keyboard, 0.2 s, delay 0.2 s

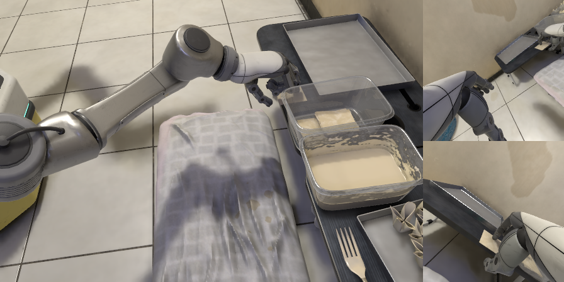R 105 514 587, 38 92 5, 92 -39 12, 27, tips 14 23 134, 17 85 135, 7 47 79, -11 44 70. L -171 344 907, 0 100 0, -99 0 -11, 104, tips 9 10 133, 25 -112 135, 6 -113 135, -11 -113 131. Camera 750, -6 74 67, 100 8 0

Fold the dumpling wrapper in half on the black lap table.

R> d4 r3 w1 k1 j8 x10 thumb 0 2 0 index 1 -6 0
